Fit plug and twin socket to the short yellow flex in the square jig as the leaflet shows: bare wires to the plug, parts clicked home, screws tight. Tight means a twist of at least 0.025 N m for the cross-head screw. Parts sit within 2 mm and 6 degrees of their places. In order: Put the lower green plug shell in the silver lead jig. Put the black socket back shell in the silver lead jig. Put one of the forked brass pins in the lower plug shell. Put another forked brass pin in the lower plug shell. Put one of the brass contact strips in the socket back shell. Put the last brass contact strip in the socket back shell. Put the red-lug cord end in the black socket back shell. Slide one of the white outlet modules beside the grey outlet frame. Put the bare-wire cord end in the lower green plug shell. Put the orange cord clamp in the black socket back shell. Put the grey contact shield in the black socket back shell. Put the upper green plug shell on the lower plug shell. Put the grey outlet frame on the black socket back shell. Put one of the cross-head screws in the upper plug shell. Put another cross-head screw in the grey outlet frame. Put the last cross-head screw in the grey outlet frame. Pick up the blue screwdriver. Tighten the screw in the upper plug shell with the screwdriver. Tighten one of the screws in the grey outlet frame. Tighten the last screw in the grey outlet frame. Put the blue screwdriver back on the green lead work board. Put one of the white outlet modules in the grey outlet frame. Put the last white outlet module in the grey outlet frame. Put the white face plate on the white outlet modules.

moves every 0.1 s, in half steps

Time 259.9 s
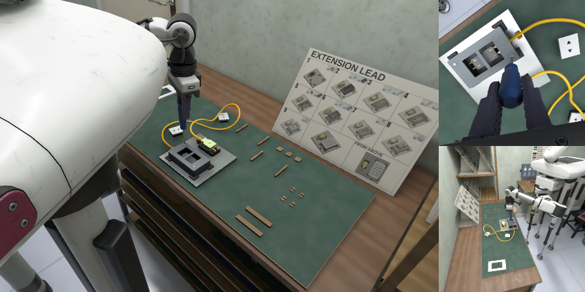C541 R478621422498600499464500593022e391575410

R501510498498624499500e499496498
R499510498498624499500e498508499
R499510498498624501500e496506499
R498510499498624501500e498512501
R498510499498624501500e495500496
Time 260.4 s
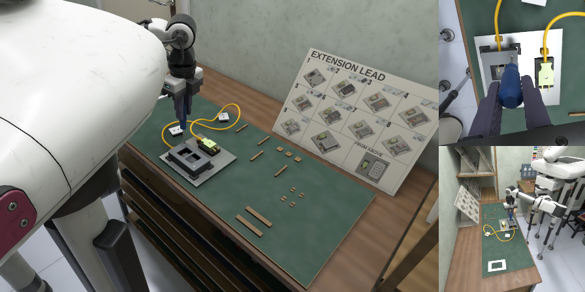C541 R478621421499600501566500575022e391575410

R498510499498626501500e492506498
R498510499498626501500e494514500
R498510501498624501500e492510498
R498510501498624499500e492516498
R498510501498624499500e491508495
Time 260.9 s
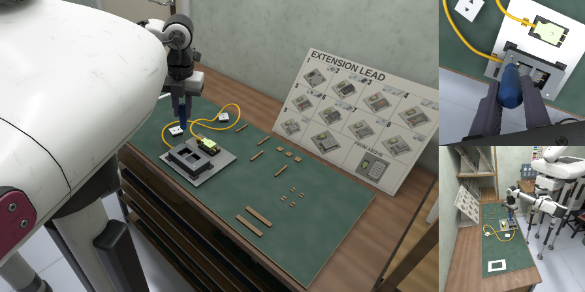C541 R477621421500600502597500475022e389577410

R497510503498624499500e494514498
R497510503498624501500e498534508
R499508504498616499500e500550513
R499502504498576499500e503534509
R499494502500524500500
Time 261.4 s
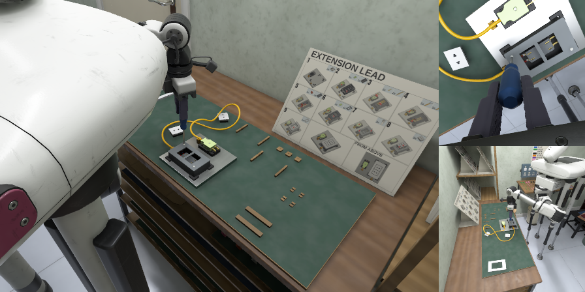C541 R477621421502600501544500410022e389583411

R502494501502458501500e497480495
R501494498502408501500e496454486
R501498498502384499500
R502500499502378499500e498444480
R502500499502378499500e502456486
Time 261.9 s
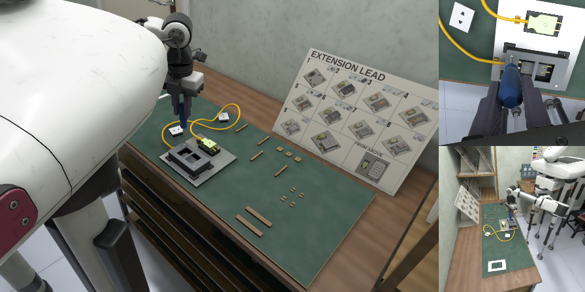C541 R477620421500600502597500474022e389574408

R502500501502378501500
R502500501502378501500
R502500501502378501500e507468492
R502500501502378499500e506478494
R503500503504378499500e505498504
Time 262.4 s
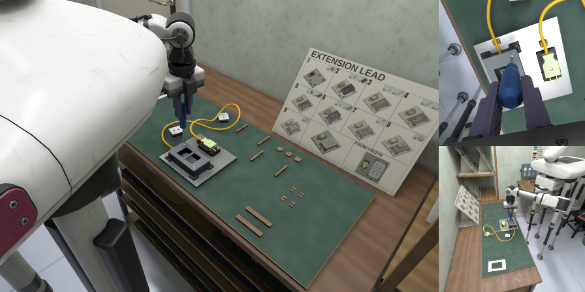C541 R478620421499600501568500574022e390565406

R501500502502376501500e505500504
R501500502502376501500e505506506
R499498502502378501500e501504502
R499500502502378499500e500502500
R499500502502378501500e499496498
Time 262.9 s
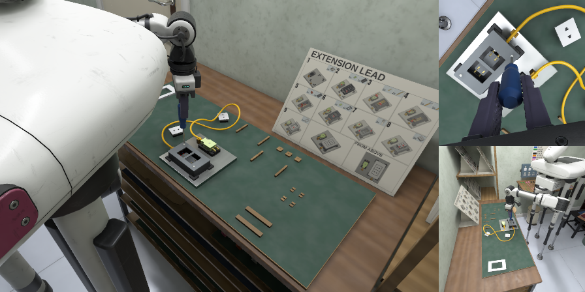C541 R478620422499600499465500594022e391566406

R499500502502378501500e499496498
R499500502502378501500e496506501
R498500501502376501500e495500496
R498500501504376501500e494510500
R498500501504378501500
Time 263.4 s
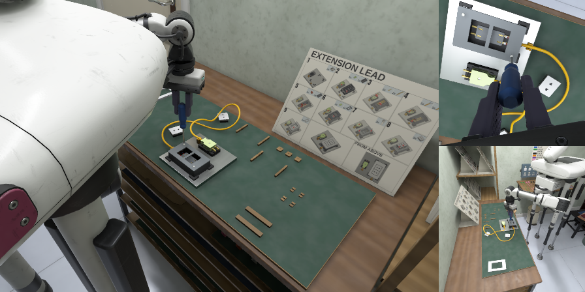C541 R478620422500600498401500512022e390566406

R498500499502378499500e492500493
R496500499502378499500e493492489
R497500497502378499500e493506496
R498500499502376501500e495500496
R499500498502376501500
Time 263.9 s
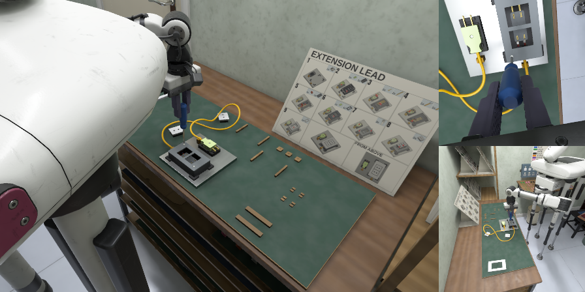C541 R477620422502600499444500417022e388566404

R499500498502386501500
R499500498502426499500
hold
R500500500500494500500
hold
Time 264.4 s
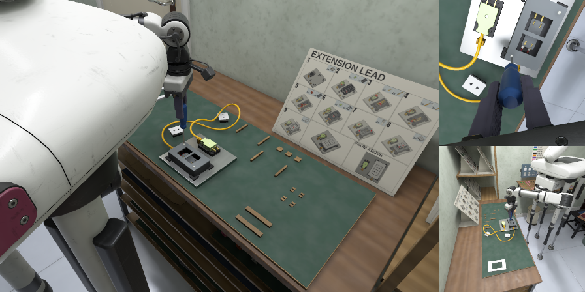C541 R477620422502600500485500401022e388560401

hold
R502510501
R502518501500510500500
R502516501498550499500
R499514502498594499500e495550522
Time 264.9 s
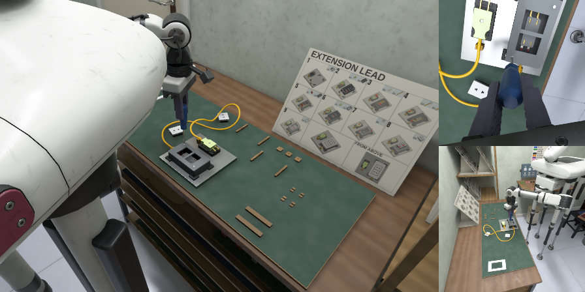C541 R477621422502600500463501407022e388562403

R501514504496618499500e499556525
R501514502496624501500
R503514503498624501500
R501514502498624499500e507558525
R501514502498624499500e505538516
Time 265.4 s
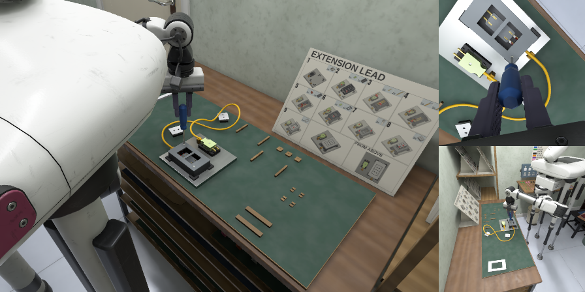C541 R478621422500600498401500489022e390575409

R502514501498624499500e504514507
R504514501498624499500e505502504
R504514501498624499500e504498501
R502514501498626499500e502502501
R502514499498626499500e499504502
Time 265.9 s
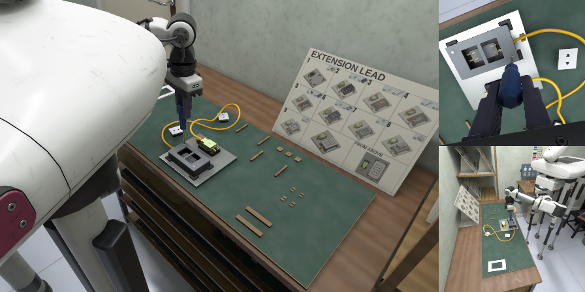C541 R478621422498600499445500583022e391575410

R502514499498624499500e498506501
R501514498498624499500e498504499
R500514500498624499500e496514501
R500514500496626499500e494508498
R500514500496626499500e496516501
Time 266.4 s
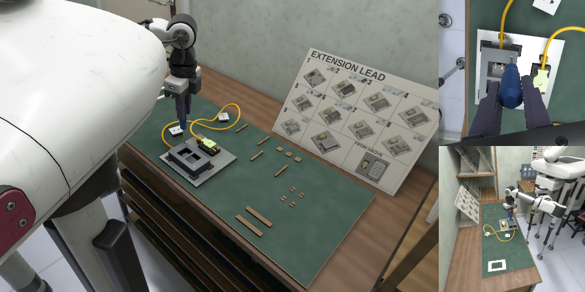C541 R478621421498600501549500587022e391576411

R499514498498624499500e491506495
R499514498498624499500e492514498
R498514499496624499500e490504493
R498514501496624501500e492514498
R498514501496624501500e490512497
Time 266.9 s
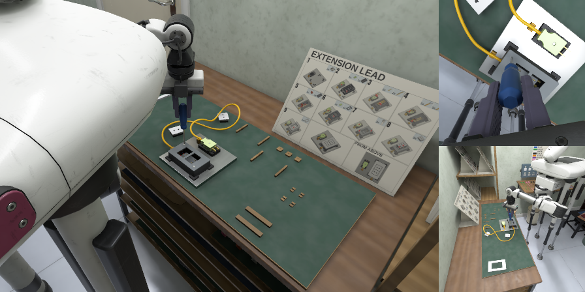C541 R478621421500600502600500497022e390576410

R498514501496626501500e492512498
R498514501496626501500e493524502
R496514501496624501500e494518500
R498514501498616501500e496516501
R498514501498576501500e498514501
